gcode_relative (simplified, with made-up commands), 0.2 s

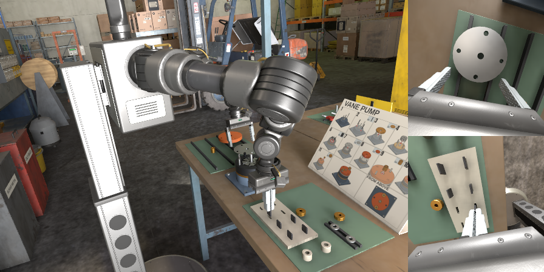R 297 -442 52, 0 0 -100, -100 8 0, 3. L 525 44 40, -2 -24 -97, -100 10 0, 110. Base. Camera -148 -1005 575, 39 85 -37, 89 -45 -11

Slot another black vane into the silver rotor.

T1 G91 G1 X5.6 Y16.1 Z16.4 A0.1 B-0.1 C9.8 S0.0
